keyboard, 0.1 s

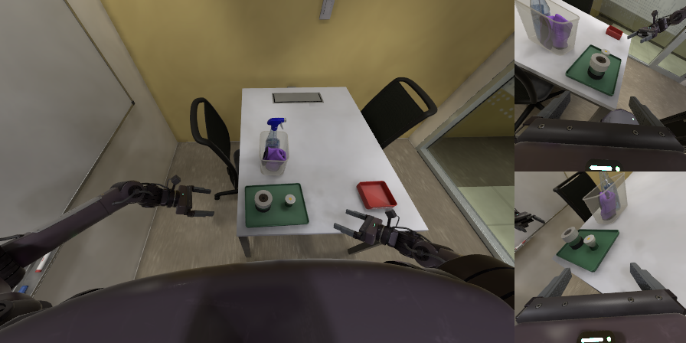R 353 692 235, -69 46 56, 72 34 61, 110. L -197 651 293, 85 52 13, 29 -25 -92, 110. Base. Head -5 56. Camera 815, 0 83 56, 100 0 0

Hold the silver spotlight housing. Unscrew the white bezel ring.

R> f8 L> f8
